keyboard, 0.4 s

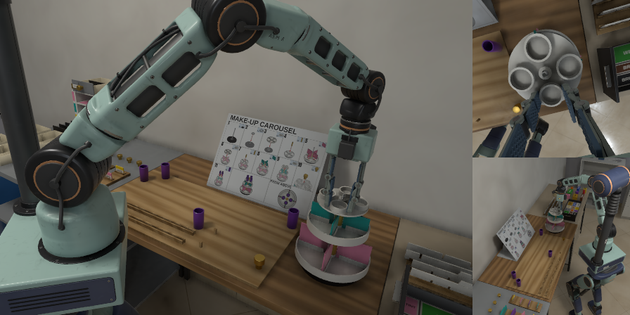R 273 409 697, 1 100 0, 86 0 -51, 41. Base. Camera 639, 2 40 91, 100 -5 0

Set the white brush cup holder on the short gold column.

> a1 f1 z14
